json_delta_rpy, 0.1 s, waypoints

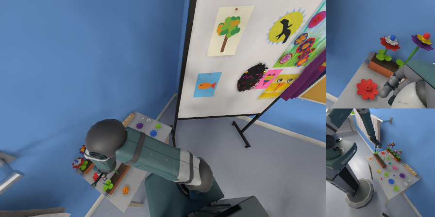R 274 470 160, -27 15 -95, 78 61 -12, 12, tips 17 28 106, 17 66 108, 7 43 74. Base. Camera 14 147 962, 64 -21 -74, -32 -95 0

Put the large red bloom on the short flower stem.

{"arm": {"position": {"x": 43.7, "y": 51.8, "z": -79.8}, "rotation": {"roll": -3.1, "pitch": -1.7, "yaw": 3.5}, "thumb": {"thumb_x": 0.0, "thumb_y": -0.4, "thumb_z": 0.4}, "index": {"index_x": -0.1, "index_y": 0.2, "index_z": 0.1}, "middle": {"middle_x": 0.0, "middle_y": 0.4, "middle_z": -0.2}}, "base": {"forward": 0.9, "left": 0.0, "turn_left": 0.0}}
